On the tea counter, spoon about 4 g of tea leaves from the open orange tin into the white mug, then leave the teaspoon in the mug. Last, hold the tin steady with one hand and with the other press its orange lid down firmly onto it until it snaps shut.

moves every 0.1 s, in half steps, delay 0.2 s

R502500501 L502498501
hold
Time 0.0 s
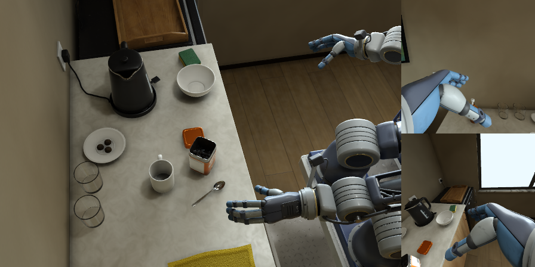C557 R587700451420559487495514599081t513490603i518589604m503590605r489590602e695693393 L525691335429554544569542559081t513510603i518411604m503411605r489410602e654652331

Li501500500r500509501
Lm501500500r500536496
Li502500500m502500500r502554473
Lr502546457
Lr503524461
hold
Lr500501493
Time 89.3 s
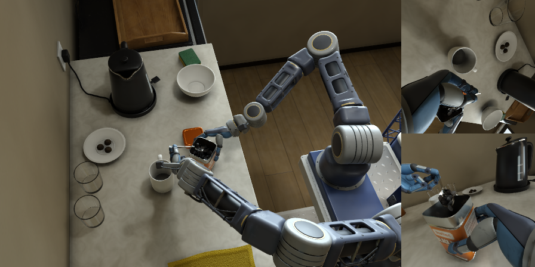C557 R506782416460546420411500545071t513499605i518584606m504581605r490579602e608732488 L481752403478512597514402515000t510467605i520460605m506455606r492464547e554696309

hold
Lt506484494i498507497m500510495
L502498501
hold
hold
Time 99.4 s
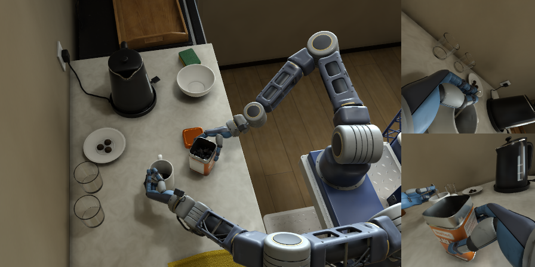C557 R506782416460546420411500545071t513499605i518584606m504581605r490579602e608732488 L464764388473492596589460522001t511470605i520457606m504455605r492464547e548709307

Lt500507500i500489499m501492500r500502505
Li500497500r500501505
Lt500499500
hold
hold
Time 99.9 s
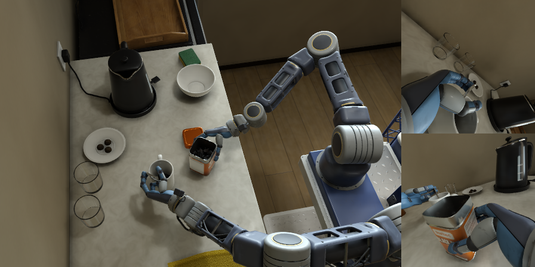C557 R506782416460546420411500545071t513499605i518584606m504581605r490579602e608732488 L464764388473492596589460522031t512483604i520439605m505440605r492467553e548709307

L507496483
L511494468
L513484456
L516476459
L512468470
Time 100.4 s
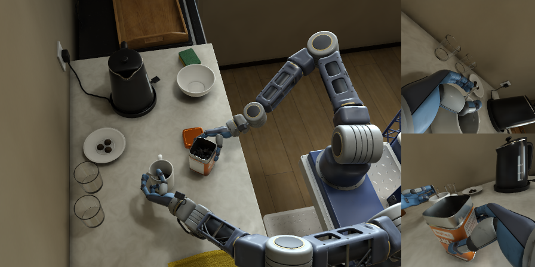C557 R506782415460546420411500545071t513499605i518584606m504581605r490579602e608732488 L465763385473492596589460522030t512482604i520439605m505440605r492466555e549708304

L506468485
L502480494
L503492499
hold
hold
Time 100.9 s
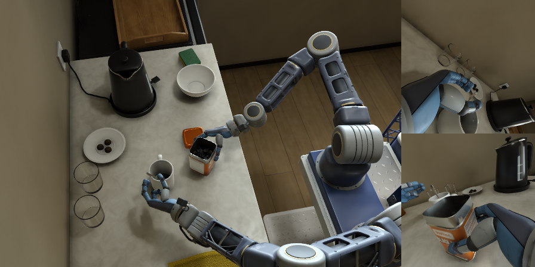C557 R506782416460546420411500545071t513499605i518584606m504581605r490579602e608732488 L466757378473492596589460522030t512482604i520439605m505440605r492466555e553704299

hold
Ri500493501
Rt500513501i500498500m500497500r500499500
Rt500498501i500508497m500507498r500504499
Rt503479493i500521490m500518493r500511498
Rt503471487i500524486m500526488r500522492
Rt499475486r500523490
Rt497485489i500508493r500518491
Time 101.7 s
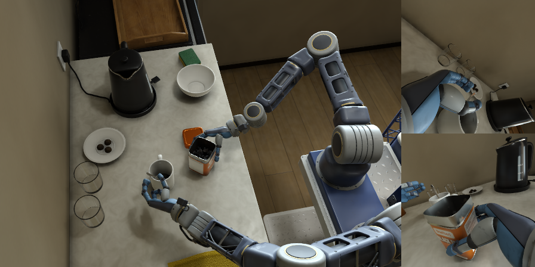C557 R506782415460546420411500545081t514490603i518595601m503591602r490585601e608732488 L467757379473492596589460522030t512482604i520439605m505440605r492466555e553704299

Rt498494494i500505495m500506495
Rt499497497i500503497r500507495
R503496503t500502501i500495504m500495504r500496503 L503496497t500506500i500494500m500493500
R511482517t500504504i500496504m500496504r500496504 L512492481500498500500t500518500i500482500m500481500
R515466534502498501500i500496504m500496504r500496504 L528488468497496501500t500519500i500481500m500481500
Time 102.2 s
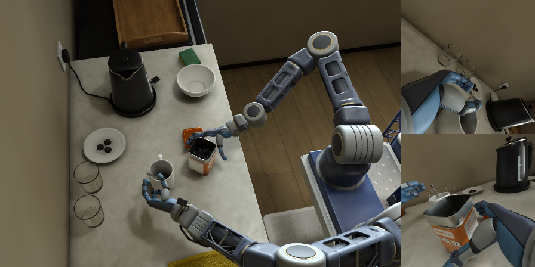C557 R506782415460546420411500545081t513469590i518610590m503610591r490608590e608731488 L467757379473492596589460522030t512482604i520439605m505440605r492466555e553704299

R506450550511494500500t500504503i500495503m500496503r500497502 L553494484488486502500m500486500
R489442560520490497500i500496503r500498501 L575504510480476501500e523412572
R471442557527486496500t500502501m500497502 L585510529476472501500e520412598
R456450547529484496500t500503502 L585514536475470503500e515432603
R449458538531482497500t500502501i500498501m500499501 L583516539475470503500
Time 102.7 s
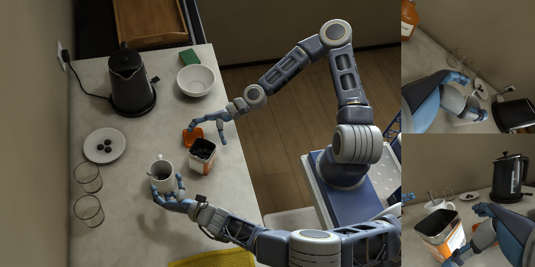C557 R506771427465554424408497540081t513475594i518602596m503603597r490603594e614717486 L478757377461501592586463536069t512501604i520420605m505420605r492466555e558692303

R448462533532484495500i500499500 L585516542476470501500
R452464530534484496500t500502501i500498501m500499501 L584514544476470501500
R456470526534484496500t500500501i500501500m500500499 L582516547476470501500
R463476522532482495500m500500499 L582518549476470501500
R472482517532482495500m500501500 L580518549476470501500
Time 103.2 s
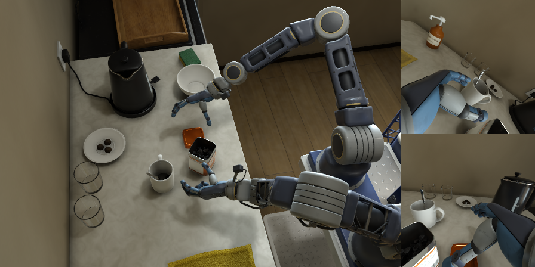C557 R493762437479576438403492523081t513478596i518600597m503601598r490602595e601695476 L499762386438519576572476565070t512502604i520420605m505419605r492466555e562679329

R482488514534484496500t500500499 L577520550476470501500
R491494507534484496500 L571524549475470503500
R499502502534484496500 L554528549480472503500
R510510497532484495500 L534532545482478502500
R521518491532482495500 L504530534489486500500
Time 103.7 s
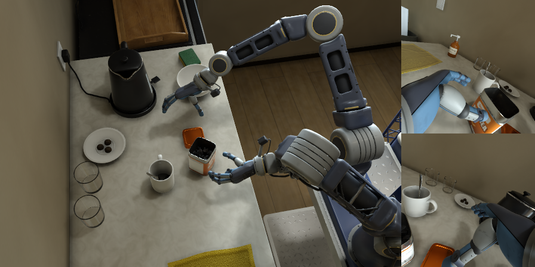C557 R487760442491592461400492505081t513478596i518601597m503602598r490602595e591684466 L518768399420532551553495585070t512502604i520420605m505419605r492466555e562683356

R529524486534482496500 L481524521
R533532483534484496500t500499500 L481514510
R534542483531484497500
R529556486525486497500
R521566489519490497500
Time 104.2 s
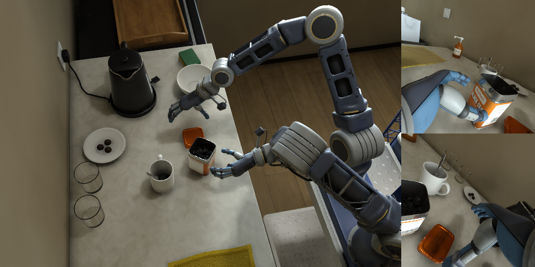C557 R493767440498599489401497488081t513478596i518601597m503602598r490602595e587675455 L517775405416535542545500589070t512502604i520420605m505419605r492466555e560693367

R511562494
R505548498
R504526500
R503508499
hold
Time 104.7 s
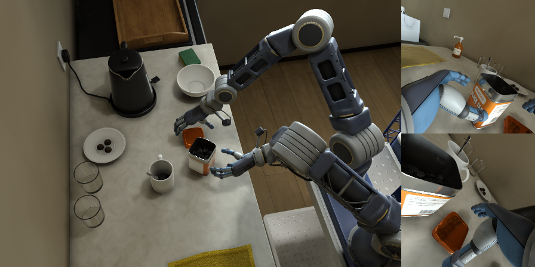C557 R497782439501600500402501482081t512477596i518601597m503602598r490602595e578676450 L517775405416535542545500589070t512502604i520420605m505419605r492466555e560693367

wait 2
Lt500501500i500498500m500499500r500500501
Lt500504500i499496500m499497500r500502511
Lt500507499i498494499m499494500r499492533
Lt501507499i498494499m498492500r497461546
Lt501505499i499495499r497445536
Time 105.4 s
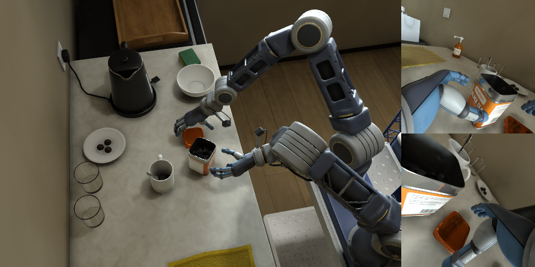C557 R497782439501600500402501482081t512477596i518601597m503602598r490602595e577676450 L517775405416534542545500589074t512504604i519417605m505418605r492468561e560693367

Lr499451516
Lr500476502
Lt500501500r500489498
hold
Lr500497499
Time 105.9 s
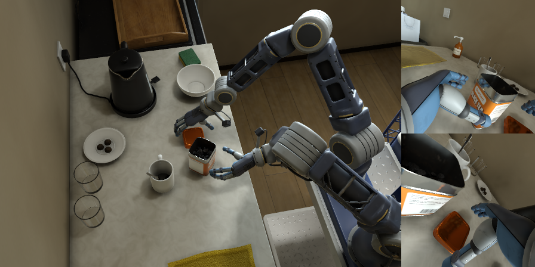C557 R497782439501600500402501482081t512477596i518601597m503602598r490602595e577676450 L517775405416534542545500589081t513510603i518411604m503411605r489414603e560693367

hold
R502506501 L495502502
R502518501 L487508506500502500500
R500528500 L479516509500504500500
R501530498 L473520513
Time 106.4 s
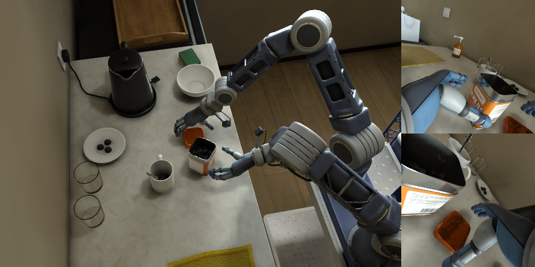C557 R497784439501600500402501482081t512477596i518601597m503602598r490602595e577676450 L516775405416534542545500589081t513511603i518411604m503411605r489410602e560693367

R503528499 L471518514
R503520499 L475514514
R504512501 L481512510
R502502501 L486508508
L492504503
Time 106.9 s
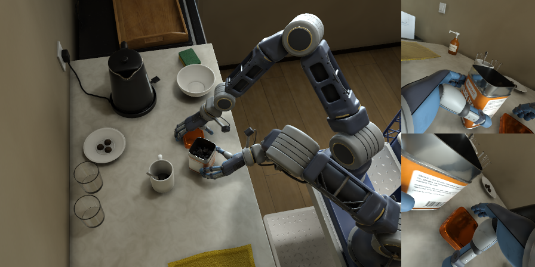C557 R497791439501600500402501482081t512477596i518601597m503602598r490602595e573680451 L509780409417535544547500589081t513511603i518411604m503411605r489410602e558698369

hold
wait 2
R503498499t500504503i500492505m500494504r500495503 Lt500491501i500505501m500505500r500505500
Rt500505503
Ri500492505m500493504r500496503 Lt500491501i500506501m500505500
Rt500503502i500492504m500493503r500496503 Lt500494500i500506500m500505500r500504500
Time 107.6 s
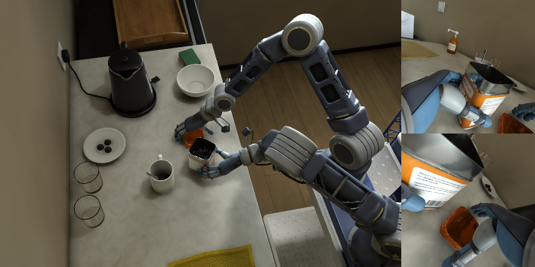C557 R497791439501600500402501482081t512478597i517600598m503601599r490601595e573681451 L508781410417535544547500589081t513509604i518412605m503411605r489411602e557700369

Rt500502501i500492503m500494503r500496503 Lt500499500m500505500r500505500
Rt500502501i500492503m500494503r500495503 Li500499500m500505500
Rt500497498m500495502r500495503 Lt500495500i500502500m500501500r500506500
Ri500494501m500495501r500494502 Lt500486501i500506501m500502500r500505500
Rt500496498i500496500m500495500r500495501 Lt500477500i499512501m500504500
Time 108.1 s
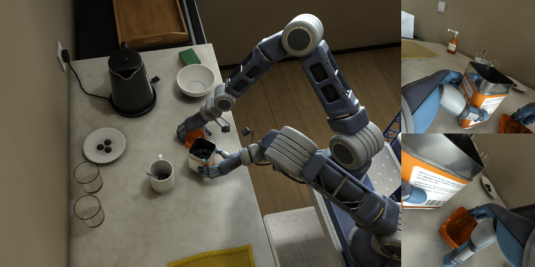C557 R497791439501600500402501482081t512483600i517587605m503591605r490594600e573681451 L507781410417535544547500589072t513502604i518418605m503419605r490419602e557700369

Ri500497500r500495500 Lt501475499i499512501m500506500r500503500
Ri500497499m500496499r500494500 Li499513501
Ri500496500m500496500r500494500 Lm500507500
Ri500496500m500495500r500494500 Li500513501
Rt500499499i500495500m500494500r500494500
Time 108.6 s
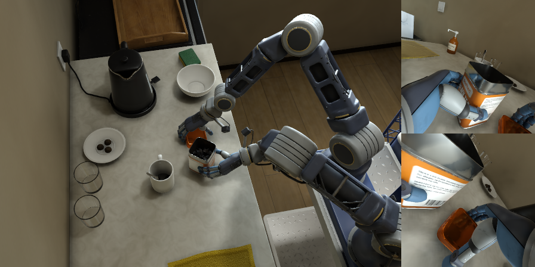C557 R497791439501600500402501482081t512479598i517581605m504584605r490586602e573681451 L508781410417535544547500588068t513500604i517419605m503419605r489420602e557700369

Rt500496497i500495500r499494500
Rt500495496m500495500r499494500
Rt500493494i500495500m500495500r500494500
Rt500494495i500495500m500495500r500494500
Rt500495495i500495500m500495500r500494500
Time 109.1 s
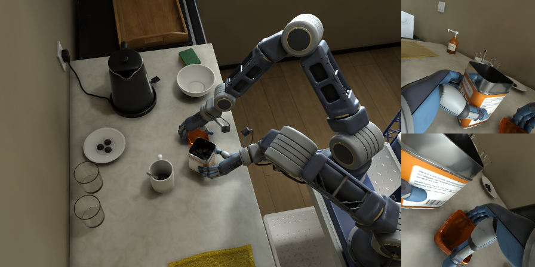C557 R497791439501600500402501482081t512476595i517574605m504577605r489577602e573681451 L508781410417535544547500588068t513500604i518419605m503419605r489420602e557700369

Ri500495500m500495500r500495500
Ri500495500m500495500r500495500
Ri500495500m500495500r500495500
Ri500495500m500495500r500495500
Ri500495500m500495500r500495500
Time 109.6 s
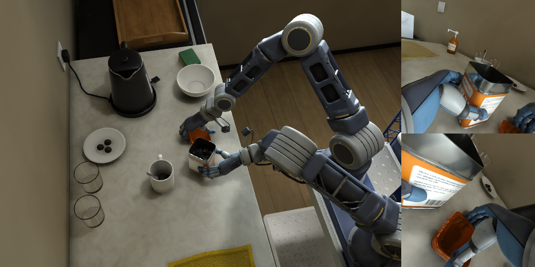C557 R497791439501600500402501482081t512469589i517567605m504570605r489569602e573681451 L508781410417535544547500588068t513500604i518419605m503419605r489420602e557700369

Ri500495500m500495500r500495500
Ri500495500m500495500r500495500
Ri500495500m500495500r500495500
Ri500495500m500495500r500496500
Ri500495500m500495500r500496500
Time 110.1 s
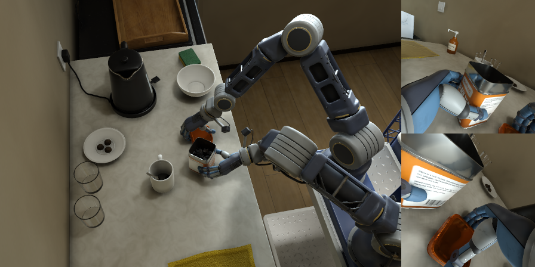C557 R497791439501600500402501482079t512469589i517560605m504562605r489561602e573681451 L508781410417535544547500588068t513500604i518419605m503419605r489420602e557700369

Ri500495500m500495500r500496500
Ri500494500m500495500r500496500
Ri500494500m500495500r500496500
Ri500494500m500495500r500496500
Ri500494500m500495500r500496500
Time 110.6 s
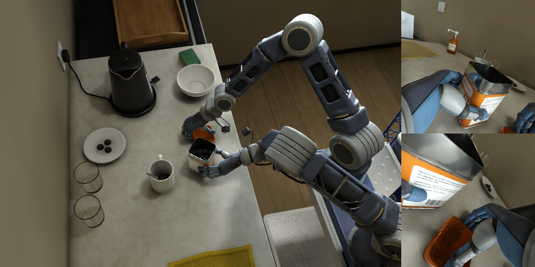C557 R497791439501600500402501482072t512469589i517553606m504555605r489555602e573681451 L508781410417535544547500588068t513500604i518419605m503419605r489420602e557700369

Ri500494500m500495500r500496500
Ri500494499m500495500r500496500
Rm500495500r500496500 Lt500477499r500504501
Rm500495500r500495500
Rt500501501m499500500r500494500
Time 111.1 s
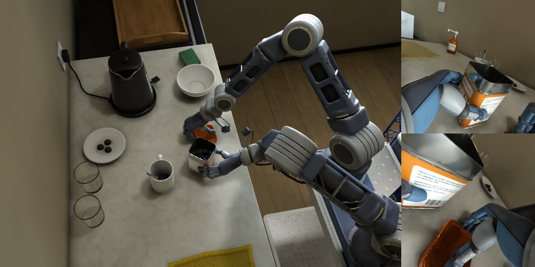C557 R497791439501600500402501482064t512469589i517544606m504547605r489549602e573681451 L508781410417535544547500588068t513500604i518419605m503419605r489420602e557700369

Rt500505504i500496499m500499499
Rt500504504i501500500m500498500 Lt500477499r501503500
Rm500497500
hold
hold
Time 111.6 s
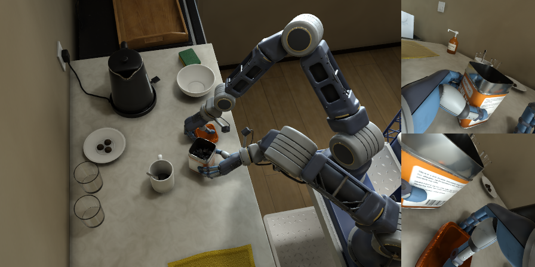C557 R497791439501600500402501482058t512472592i517540605m504544605r489542602e573681451 L508781410417535544547500588068t513500604i518419605m503419605r489420602e557700369

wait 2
Rt500501500i499498499m500498499
Rt500506504i499494498m500496498
Rt500512506i499491496m501494497r500498500
Rt500511506r500496500
Ri499494497
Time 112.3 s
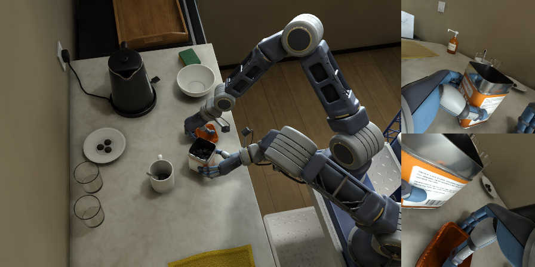C557 R497791439501600500402501482055t512473592i517540604m503541605r489542602e573681451 L508781410417535544547500589068t513500604i518419605m503419605r490420602e557700369

Rt500508505
hold
hold
R503494499i500501500m499502500r499504501
R503488499t502505504i501524505m498524505r497524504
R503480499t501501502i503552501m499553500r497550499
